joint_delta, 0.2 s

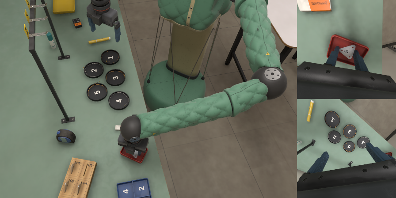R joints 100 49 -83 123 -77 99 -105, 620 -164 1139, 0 0 -100, 0 100 0, 110. L joints 89 31 -100 80 90 -79 61, 913 137 866, 0 0 -100, -21 98 0, 42. Torso joints 645. Camera 1231 341 1853, -49 -23 -84, -48 88 4

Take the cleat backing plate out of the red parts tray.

L500500500499500500500498
